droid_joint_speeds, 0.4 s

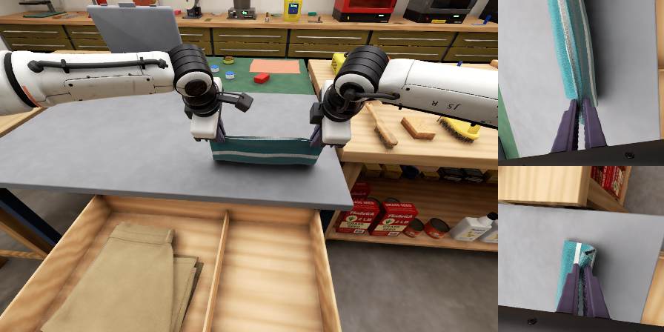R joints 99 29 -96 89 -110 72 154, 631 -124 983, 52 1 -85, -85 -1 -52, 7. L joints 102 31 -101 91 71 -70 -24, 628 134 981, 53 0 -85, -85 -1 -53, 9. Torso joints 348. Base. Head 6 43. Camera 152 8 1322, 73 7 -68, 10 -100 0

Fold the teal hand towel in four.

[-0.14, 0.12, -0.09, 0.34, -0.21, -0.05, 0.28, 0.96, -0.13, 0.10, -0.08, 0.31, -0.22, 0.03, 0.28, 0.93, -0.001, 0.000, 0.000, 0.000, 0.00, 0.00]
